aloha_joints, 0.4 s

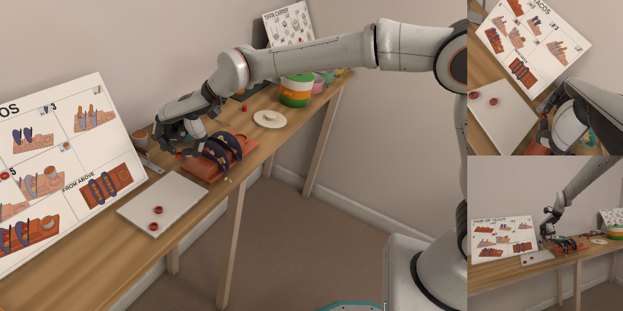R joints 6 24 89 3 36 -28, 760 -26 943, -1 1 -100, 100 7 -1, 4, tips 24 47 154, 26 82 157, 10 63 94, -14 59 84, -31 58 76. Torso joints 437. Base. Camera 425 604 1491, 23 -76 -60, -93 -35 9
[0.104, 0.425, 1.556, 0.054, 0.631, -0.484, 0.03, 0.024, 0.047, 0.154, 0.026, 0.082, 0.157, 0.010, 0.063, 0.094, -0.014, 0.059, 0.084, -0.031, 0.058, 0.076, 0.437, 0.000, 0.000, 0.000]

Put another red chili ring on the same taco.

[0.185, 0.312, 1.678, -0.165, 0.643, -0.163, 0.00, 0.025, 0.052, 0.153, 0.026, 0.077, 0.155, 0.010, 0.064, 0.092, -0.015, 0.060, 0.082, -0.030, 0.058, 0.075, 0.437, 0.000, 0.000, 0.000]
